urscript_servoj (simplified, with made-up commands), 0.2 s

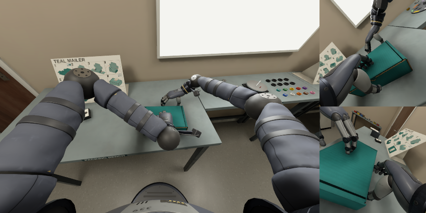R joints 79 26 -96 57 138 -65 -71, 583 -67 896, -20 19 -96, 3 98 18, 73, tips 15 2 124, 21 91 125, 4 90 125, -13 92 121, -28 93 108. L joints 94 5 -114 122 38 -98 127, 428 -36 931, 24 1 -97, -97 -4 -24, 72, tips 15 -5 124, 21 -91 125, 4 -92 125, -13 -89 122, -27 -90 109. Torso joints 699. Base. Head 0 48. Camera 129 0 1409, 67 0 -74, 0 -100 0
right: servoj([1.3763, 0.4466, -1.6703, 0.9949, 2.4111, -1.1303, -1.2461])
right: rq_move(61)
right: set_thumb([0.015, 0.002, 0.124])
right: set_index([0.021, 0.091, 0.125])
right: set_middle([0.004, 0.090, 0.125])
right: set_ring([-0.013, 0.092, 0.121])
right: set_little([-0.028, 0.093, 0.108])
left: servoj([1.6333, 0.0799, -1.9848, 2.1326, 0.6642, -1.7110, 2.2092])
left: rq_move(63)
left: set_thumb([0.015, -0.005, 0.124])
left: set_index([0.021, -0.091, 0.125])
left: set_middle([0.004, -0.092, 0.125])
left: set_ring([-0.013, -0.089, 0.122])
left: set_little([-0.027, -0.090, 0.109])
set_torso([0.699])
set_base([0.000, 0.000, 0.0000])
set_head([-0.0017, 0.8361])

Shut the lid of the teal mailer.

right: servoj([1.3763, 0.4454, -1.6702, 0.9926, 2.4113, -1.1312, -1.2464])
right: set_thumb([0.015, 0.003, 0.124])
right: set_ring([-0.013, 0.091, 0.121])
right: set_little([-0.027, 0.094, 0.107])
left: servoj([1.6193, 0.0822, -1.9927, 2.1268, 0.6566, -1.7007, 2.2104])
left: rq_move(48)
left: set_thumb([0.015, -0.001, 0.125])
left: set_index([0.021, -0.092, 0.125])
left: set_middle([0.004, -0.097, 0.125])
left: set_ring([-0.013, -0.093, 0.122])
left: set_little([-0.027, -0.094, 0.107])
